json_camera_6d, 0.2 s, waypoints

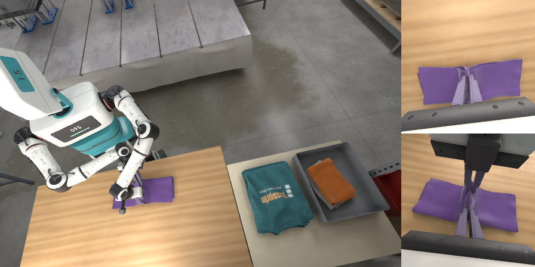R -363 294 1132, 18 82 55, -98 20 3, 7. L -347 369 1095, 10 42 90, -98 20 2, 9. Base. Camera 1154, -12 -46 -88
{"right": {"position": [-0.363, 0.294, 1.132], "rotation": [0.086, 0.540, -0.837, -0.980, 0.199, 0.027], "gripper": 0.007}, "left": {"position": [-0.347, 0.369, 1.095], "rotation": [0.168, 0.888, -0.428, -0.980, 0.197, 0.023], "gripper": 0.009}, "base": [0.000, 0.000, 0.000]}

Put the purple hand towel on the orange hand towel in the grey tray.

{"right": {"position": [-0.367, 0.279, 1.102], "rotation": [0.087, 0.542, -0.836, -0.980, 0.197, 0.026], "gripper": 0.005}, "left": {"position": [-0.351, 0.354, 1.065], "rotation": [0.168, 0.888, -0.428, -0.980, 0.197, 0.023], "gripper": 0.006}, "base": [0.000, 0.000, 0.000]}
